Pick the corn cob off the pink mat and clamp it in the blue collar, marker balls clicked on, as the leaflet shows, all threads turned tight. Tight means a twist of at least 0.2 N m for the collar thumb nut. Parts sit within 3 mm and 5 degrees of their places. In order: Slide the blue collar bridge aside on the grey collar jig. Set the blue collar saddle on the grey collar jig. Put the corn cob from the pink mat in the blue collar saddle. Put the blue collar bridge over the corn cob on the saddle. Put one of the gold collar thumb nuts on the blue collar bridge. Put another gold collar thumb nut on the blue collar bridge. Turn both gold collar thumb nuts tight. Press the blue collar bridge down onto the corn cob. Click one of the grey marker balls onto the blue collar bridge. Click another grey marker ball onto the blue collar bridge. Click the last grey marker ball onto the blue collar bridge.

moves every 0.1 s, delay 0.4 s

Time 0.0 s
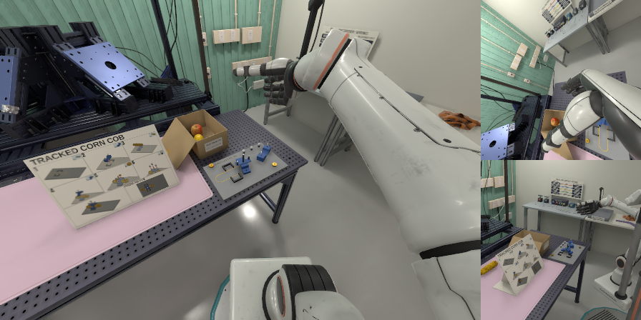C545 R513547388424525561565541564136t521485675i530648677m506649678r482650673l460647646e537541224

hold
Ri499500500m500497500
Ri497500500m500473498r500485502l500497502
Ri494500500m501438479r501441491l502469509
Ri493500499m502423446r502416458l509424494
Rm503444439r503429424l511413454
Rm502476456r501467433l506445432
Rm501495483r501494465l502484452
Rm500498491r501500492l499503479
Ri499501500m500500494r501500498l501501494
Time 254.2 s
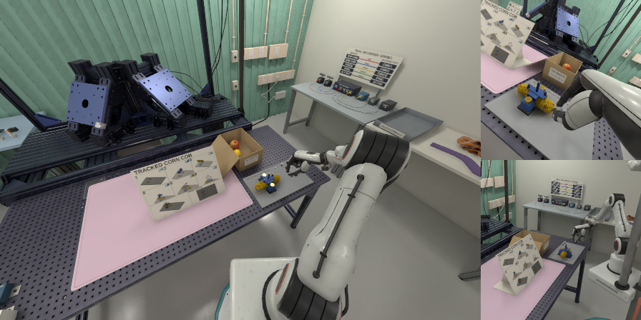C545 R574679402469595499437480575001t523552676i522584678m509564589r486561579l469560572e573562313

R473496491511494490500t501508498i501490497
R472498491511494490500
R472500491511494490500t501510497i501489497
R471500491511494489500t501509497i501490497
R472500491510494488500t501510497
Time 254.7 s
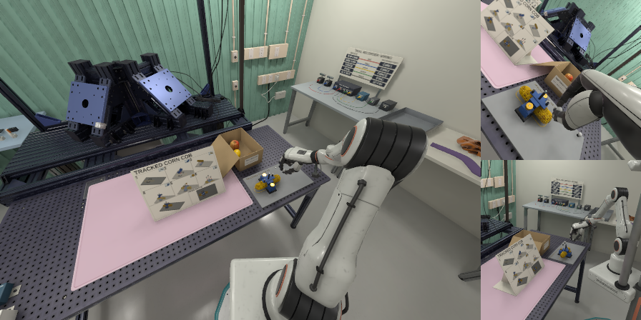C545 R563673400487597518425478563001t523551676i522584678m509564589r486561579l469560572e562549303

R473500492510494488500t501511497i502488496
R473502492510494489500t501509498i501489497
R477505492510495489500t501511497i502488496
R481508493509495489500
R485511495507496490500t501513496i502486495
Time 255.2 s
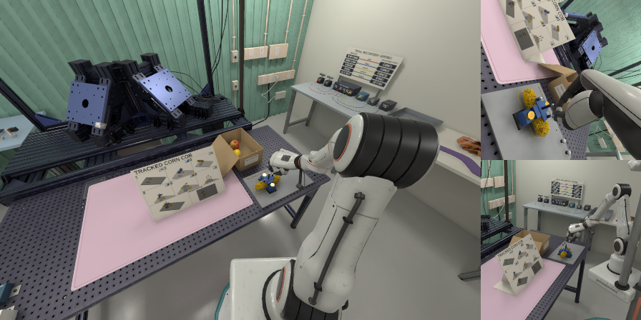C545 R548672397504593537415484550001t523551676i522584678m509564588r486561579l469560572e551542294

R489512496506497492500t501509497i501490497
R494512497505497494500t502511497i502489497
R498511498504498496500t502509497i502490497
R500508498502499498500
R500504499t501509497
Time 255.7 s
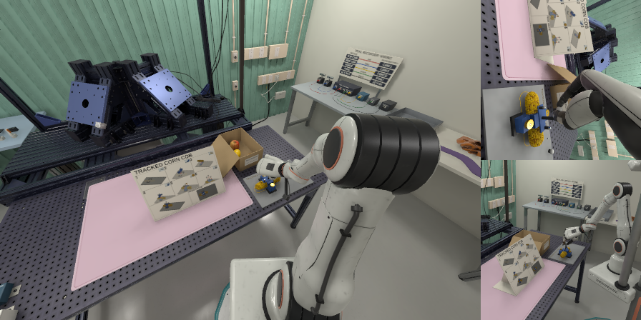C545 R537676394519583553408496540001t523551676i522584678m509564588r486561579l469560572e544539290

R500501500
hold
hold
hold
hold
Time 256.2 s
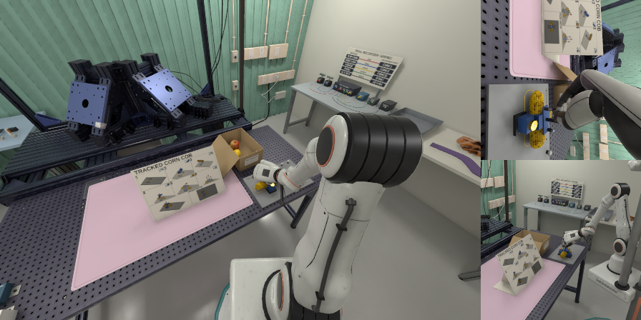C545 R536681394523578558407500537001t523551676i523584678m509564588r486561579l469560572e544540293

hold
R501500499
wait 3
R502499498499499503500
R503499497497498506500
R503500497497498505500t501510497i501488496
Rt502513496i502486495
Rt501509498i501489497
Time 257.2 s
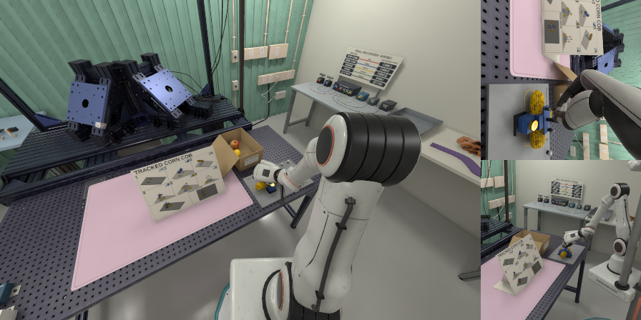C545 R536681394523578558407500537001t523552676i523584678m509564588r486561579l469560572e544541294

R500499500
Rt501509497i501490497
hold
hold
R500500499
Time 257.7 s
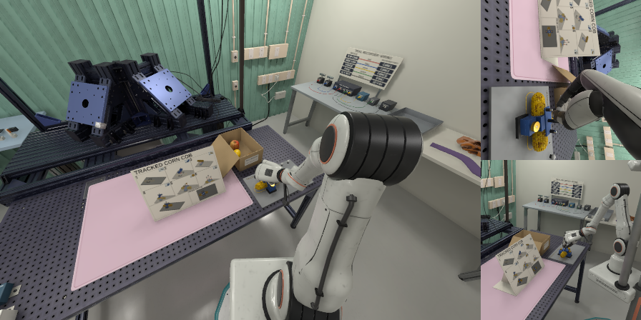C545 R536681393517581556406496535001t523551676i523584678m509564588r486561579l469560572e546541295

R499501500
hold
R500501500
R501501499
R501502499
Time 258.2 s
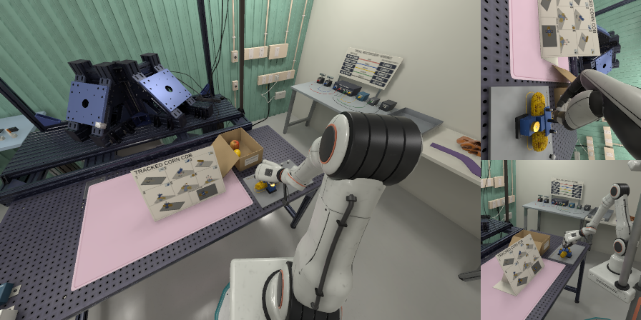C545 R536681393517581556406496535001t523551676i522584678m509564588r486561579l469560572e546541295

R500502499
R500502499
hold
Rt501511497i502489496
Rt501513496i502486495
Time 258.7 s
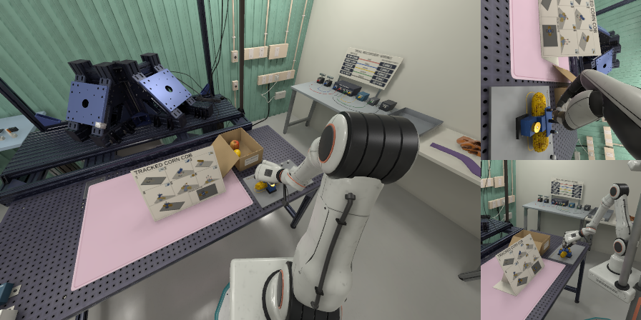C545 R536683393517581556406496535001t523551676i522584678m509564588r486561579l469560572e546542296

Rt502516495i503484494
Rt502518494i503482494
Rt503521493i504479493
Rt503523492i504477491
hold
